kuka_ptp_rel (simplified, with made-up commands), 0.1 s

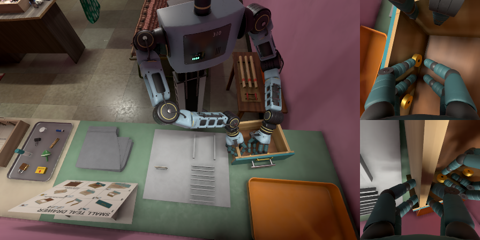R joints 65 7 -106 82 34 -60 23, 480 66 93, 48 15 -86, 19 94 27, 8, tips 19 -13 130, 19 11 130, -19 14 130, -19 -10 130. L joints 11 35 -34 89 51 -43 14, 508 163 59, 46 -45 -77, -87 -4 -49, 15, tips 19 15 131, 19 -16 132, -19 -15 131, -19 15 131. Torso joints 821. Base. Camera 652 -253 947, -47 9 -88, 30 95 -6

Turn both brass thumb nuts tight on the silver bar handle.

R: PTP_REL {A1 -0.01, A2 -0.10, A3 0.00, A4 -0.10, A5 0.03, A6 -0.03, A7 -0.02}
R: GRIP(0.0)
L: PTP_REL {A1 -0.02, A2 0.01, A3 0.01, A4 -0.04, A5 0.09, A6 0.05, A7 -0.08}
L: GRIP(0.2)
